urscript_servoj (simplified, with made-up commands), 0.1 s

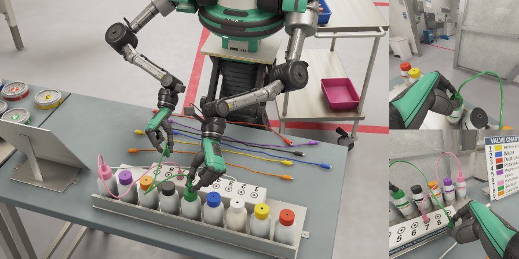R joints 49 43 -70 108 8 -65 126, 549 -94 88, 42 49 -77, 76 -65 0, 1, tips 17 35 124, 19 59 126, 7 45 63, -10 43 56, -22 42 51. L joints 56 6 -42 60 -1 -61 102, 729 59 157, 51 -43 -75, -66 -75 -1, 2, tips 17 -34 124, 16 -56 125, 7 -45 63, -10 -43 56, -22 -42 51. Torso joints 335. Base. Camera 1528 373 1072, -72 -27 -64, -33 94 -3
right: servoj([0.8475, 0.7558, -1.2239, 1.8897, 0.1442, -1.1419, 2.2049])
right: rq_move(251)
right: set_thumb([0.017, 0.035, 0.124])
right: set_index([0.019, 0.059, 0.126])
right: set_middle([0.007, 0.045, 0.063])
right: set_ring([-0.010, 0.043, 0.056])
right: set_little([-0.022, 0.042, 0.051])
left: servoj([0.9739, 0.0993, -0.7248, 1.0529, -0.0132, -1.0621, 1.7767])
left: rq_move(251)
left: set_thumb([0.017, -0.034, 0.124])
left: set_index([0.016, -0.056, 0.125])
left: set_middle([0.007, -0.045, 0.063])
left: set_ring([-0.010, -0.043, 0.056])
left: set_little([-0.022, -0.042, 0.051])
set_torso([0.335])
set_base([0.000, 0.000, 0.0000])

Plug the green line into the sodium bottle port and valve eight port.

right: servoj([0.8487, 0.7557, -1.2235, 1.8894, 0.1453, -1.1421, 2.2040])
right: rq_move(255)
right: set_thumb([0.018, 0.054, 0.118])
right: set_index([0.019, 0.038, 0.117])
left: servoj([0.9788, 0.0964, -0.7224, 1.0500, -0.0057, -1.0750, 1.7669])
left: rq_move(255)
left: set_thumb([0.018, -0.064, 0.111])
left: set_index([0.022, -0.028, 0.111])
left: set_middle([0.007, -0.045, 0.062])
left: set_ring([-0.011, -0.043, 0.056])
set_base([0.000, 0.000, -0.0001])
